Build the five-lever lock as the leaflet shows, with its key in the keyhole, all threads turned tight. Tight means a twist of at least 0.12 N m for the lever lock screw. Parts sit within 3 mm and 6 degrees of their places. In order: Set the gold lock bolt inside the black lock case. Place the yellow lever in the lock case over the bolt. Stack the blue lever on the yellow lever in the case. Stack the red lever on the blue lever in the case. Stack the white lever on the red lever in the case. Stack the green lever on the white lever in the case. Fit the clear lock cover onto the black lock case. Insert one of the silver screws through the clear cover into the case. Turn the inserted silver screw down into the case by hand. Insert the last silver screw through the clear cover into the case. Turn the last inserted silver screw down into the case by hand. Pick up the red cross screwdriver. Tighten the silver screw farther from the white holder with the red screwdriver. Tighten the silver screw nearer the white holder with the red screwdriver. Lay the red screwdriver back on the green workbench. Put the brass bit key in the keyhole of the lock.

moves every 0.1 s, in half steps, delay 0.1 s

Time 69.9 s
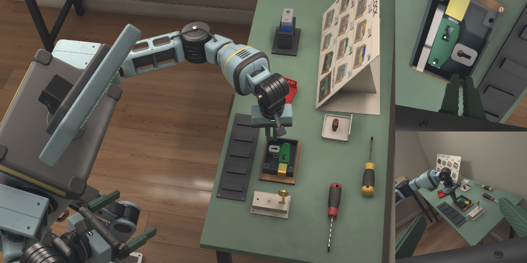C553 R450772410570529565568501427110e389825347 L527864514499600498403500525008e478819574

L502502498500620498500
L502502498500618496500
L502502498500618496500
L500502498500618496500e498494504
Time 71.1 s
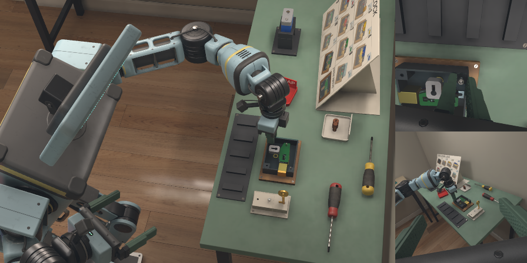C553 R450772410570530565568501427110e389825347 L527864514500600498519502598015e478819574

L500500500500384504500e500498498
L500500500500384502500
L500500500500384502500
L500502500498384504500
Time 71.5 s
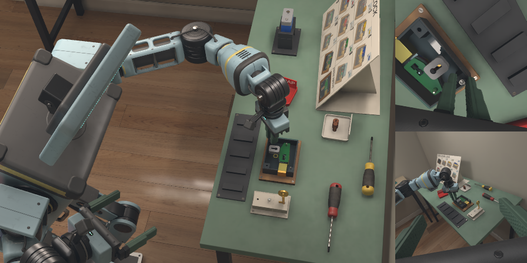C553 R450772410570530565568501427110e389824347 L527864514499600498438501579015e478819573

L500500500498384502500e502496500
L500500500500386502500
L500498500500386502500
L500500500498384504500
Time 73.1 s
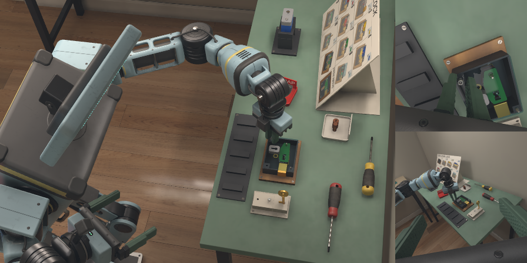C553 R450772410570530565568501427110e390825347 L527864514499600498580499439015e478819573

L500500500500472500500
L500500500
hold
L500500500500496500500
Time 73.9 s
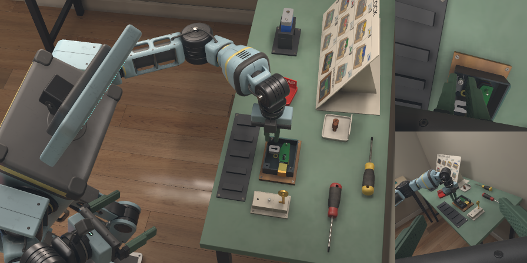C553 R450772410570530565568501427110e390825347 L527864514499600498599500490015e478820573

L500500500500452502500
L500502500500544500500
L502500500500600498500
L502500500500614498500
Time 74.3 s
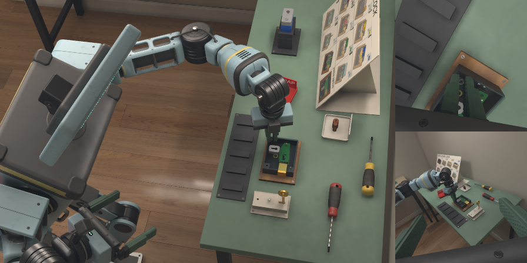C553 R450772410570529565568501427110e389825347 L527864514499600498599501489008e478819573

L502500500500616496500
L502500500500618496500
L502500500500616496500
L502500500500616496500
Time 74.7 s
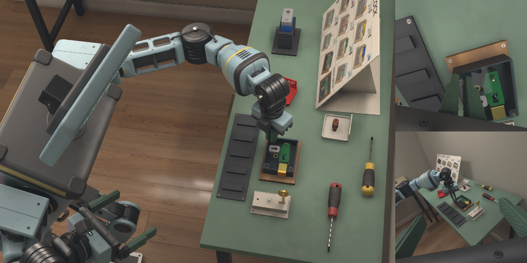C553 R450772410570529565568501427110e389825347 L527864514499600498557499418008e478819573

L502500500500616496500
L502500500500618496500
L504500500498618496500e498494504
L504500500498616496500
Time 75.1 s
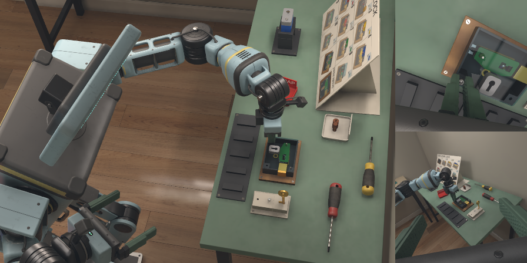C553 R450772410570529565568501427110e389825347 L527864514499600498486498401008e478819573

L504500500500616496500
L502500500500616496500
L502500498500616496500
L502500498500616496500
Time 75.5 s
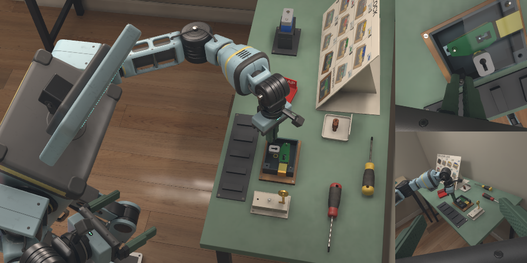C553 R450772410570529565568501427110e389825347 L527864514499600498411498454008e478819574

L502500498500616496500
L502500498500616496500
L502500498500616496500
L502500498500616496500
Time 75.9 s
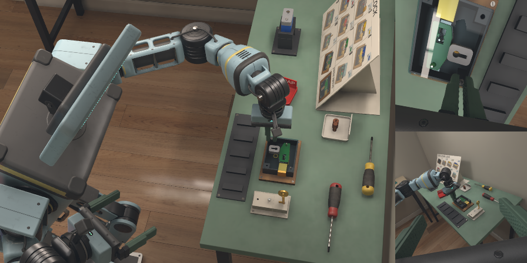C553 R450772410570530565568501427110e389825347 L527864514499600498407500537008e478819574

L502500498500616498500
L502500498500616498500
L502500498500616496500e498492504
L500500498500616496500
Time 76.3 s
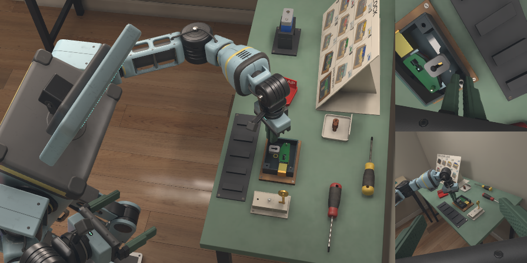C553 R450772410570529565568501427110e389824347 L527864514499600498457501590008e478819573

L500500500500616496500
L500500500500616498500
L500500500500616498500
L500500500500574498510
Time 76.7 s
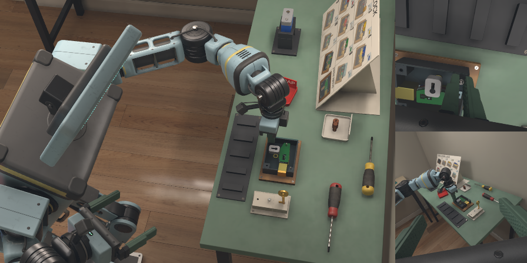C553 R450772410570530565568501427110e390825347 L527864514499600498540502592008e478818574

L500500500500484500507
L500500500500414502500
L500500500500388504500
L500500500500384504500
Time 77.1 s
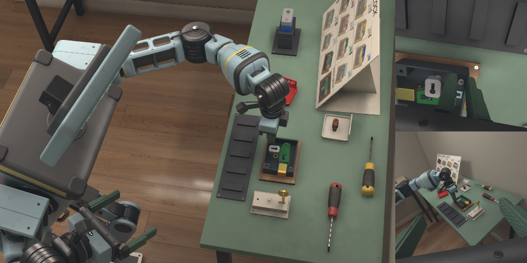C553 R450772410570530565568501427110e390825347 L527864514499600498511502599015e478819574

L500500500500384502500
L500500500500384502500e500494500
L500500500498384502500
L500500500498384502500
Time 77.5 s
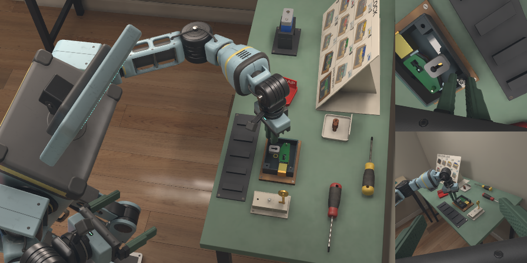C553 R450772410570529565568501427110e389825347 L527864514499600498440501580015e478819574

L500502500500386504500
L500500500500384504500
L500500500500384502500
L500500500500386502500
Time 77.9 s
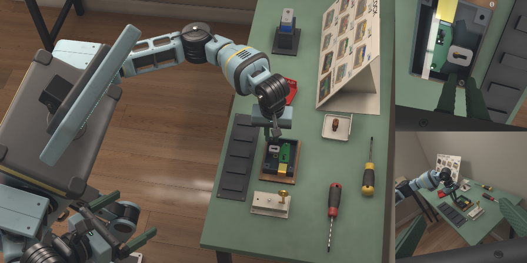C553 R450772410570530565568501427110e389825347 L527864514499600498400499497015e478819574

L500500500498384502500e500494502
L500500500498384502500
L500498500500384504500
L500500500500386504500
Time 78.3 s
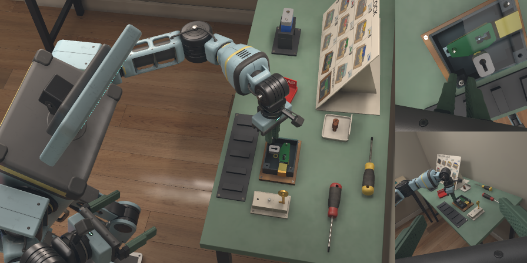C553 R450772410570530565568501427110e389825347 L527864514499600498437498423015e478818574

L500500500500386502500
L500500500500384502500
L500500500498408502500
L500500500500454502500
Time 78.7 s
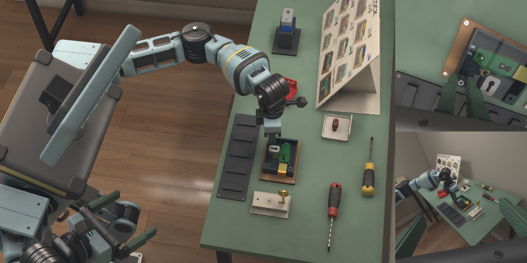C553 R450772410570530565568501427110e389825347 L527864514499600498504498400015e478819574

hold
L500500498500500500500
hold
L500500500500476500500
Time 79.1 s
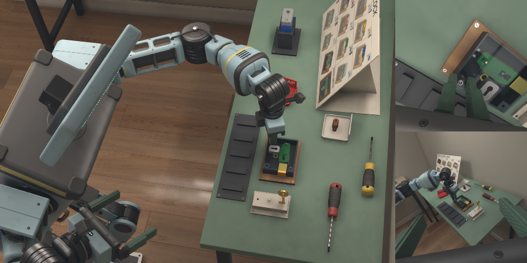C553 R450772410570529565568501427110e389825347 L527864514499600498515498401015e478819573

L500500502500430502500
L500500500500396502500
L500500500500386502500
L500500500498386504500e500498500
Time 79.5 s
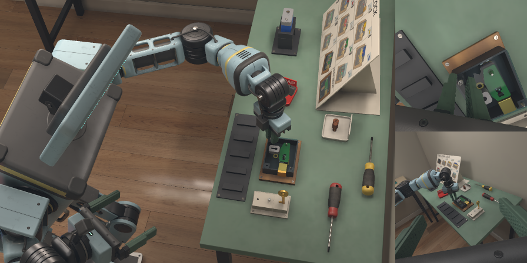C553 R450772410570530565568501427110e389825347 L527864514500600498565499424015e478819574

L500500500498384504500
L500500500500384502500
L500500500500386502500
L500500500500406502485
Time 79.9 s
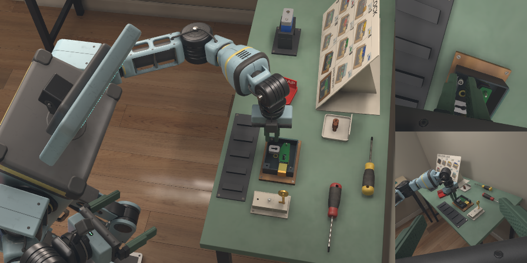C553 R450772410570530565568501427110e389824347 L527864514500600498600501509015e478819574

L500500500500488502500
L502500500500570498500
L502500500500610498500e500494500
L502500500500616496500
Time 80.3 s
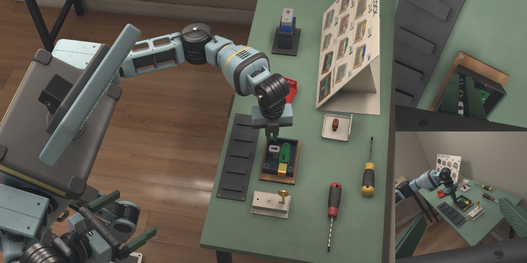C553 R450772410570529565568501427110e389824347 L527864514499600498598501481008e478819573

L502500500500616496500
L502500500500616496500
L502500500500616496500
L502500500500616496500
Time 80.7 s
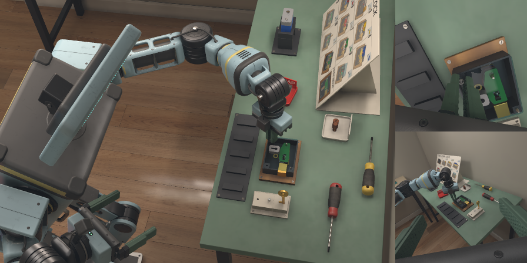C553 R450772410570529565568501427110e389824347 L527864514499600498550499413008e478819573

L502500500500616496500
L502500500500616496500
L502500500500616496500
L502500500500616496500e498492504
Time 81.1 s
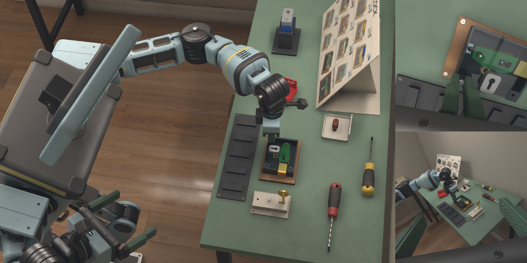C553 R450772410570529565568501427110e389824347 L527864514499600498468498405008e478819573

L502500500500616496500
L502500500500616496500
L502500500500616496500
L502500500500616496500
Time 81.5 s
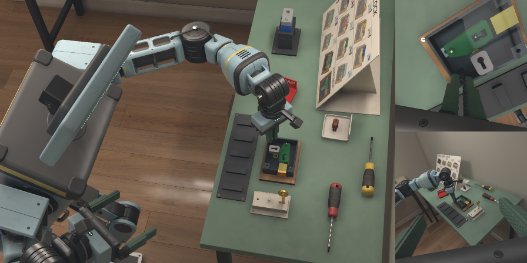C553 R450772410570530565568501427110e389825347 L527864514499600498407498462008e478819574

L502500500500616496500
L502500500500616496500
L502500500500616498500
L502500500500616496500
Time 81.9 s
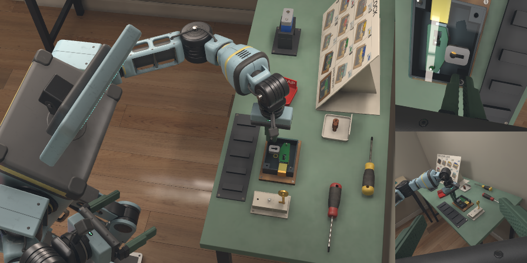C553 R450772410570529565568501427110e389825347 L527864514499600498411500545008e478819574

L502500500500614496500
L502500500502616496500
L502500500502616496500
L502500500500616496500e502492498
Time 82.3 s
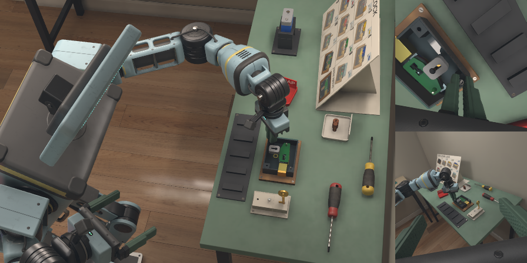C553 R450772410570529565568501427110e389825347 L527864514499600498475502597008e478819574

L502500500500616496500
L502500500500614496500
L502500500500610496510
L502500500500540498507
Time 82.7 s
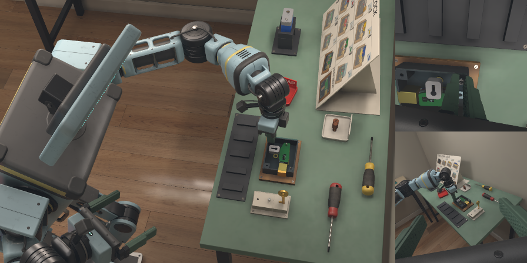C553 R450772410570529565568501427110e389825347 L527864514499600498555502583013e478818574

L500500500500448502500
L500500500500398504500
L500500498500386502500
L500500500500384502500
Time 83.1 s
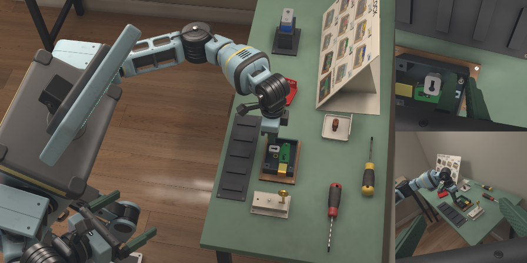C553 R450772410570530565568501427110e389824347 L527864514499600498502502600015e478819573

L500500500500384504500e498494502
L500500500500384504500
L500500500500384502500
L500500500498384502500
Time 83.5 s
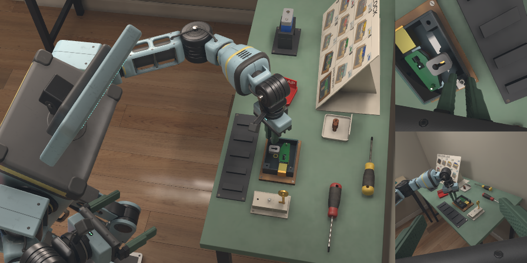C553 R450772410570530565568501427110e389825347 L527864514499600498433501574015e478818573

L500500500498386502500
L500500500500386502500
L500500500500386504500
L500500500498384504500
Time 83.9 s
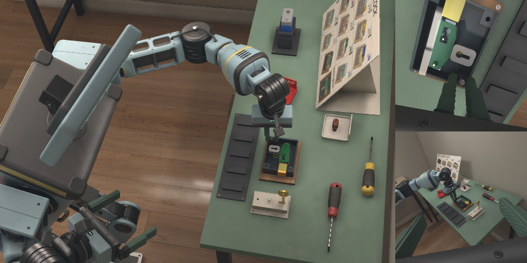C553 R450772410570530565568501427110e389825347 L527864514499600498400499499015e478819574

L500500500500384502500
L500500500500394502500e500496500
L498500500500436502500
hold
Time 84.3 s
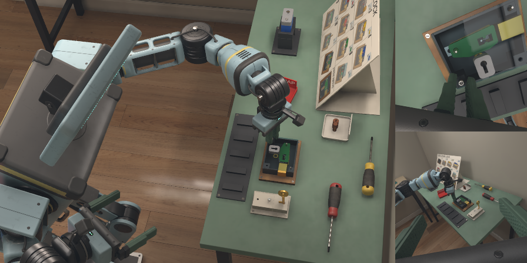C553 R450772410570530565568501427110e389825347 L527864514499600498430498429015e478819573

L500500500500498500500
hold
hold
L500500500500492500500
L500500500500452502500
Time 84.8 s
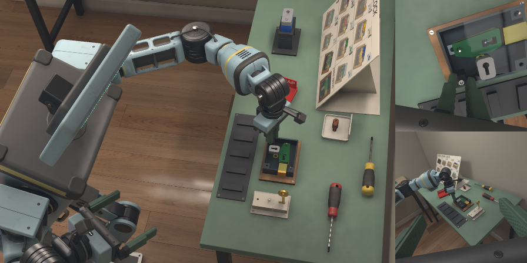C553 R450772410570530565568501427110e389825347 L527864514499600498434498425015e478819574

L500500500500410502500
L500500500500390502500
L500500500498386502500
L500500500498384504500
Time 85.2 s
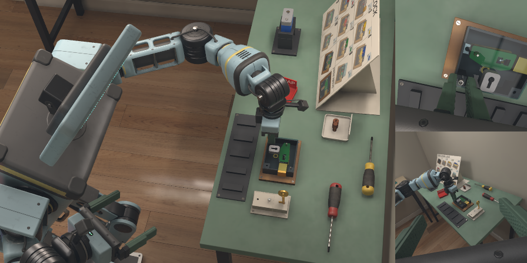C553 R450772410570529565568501427110e389824347 L527864514500600498502498400015e478819574

L500500500500384504500e498496502
L500500500500384504500
L500500500500384502500
L500500500500384502500
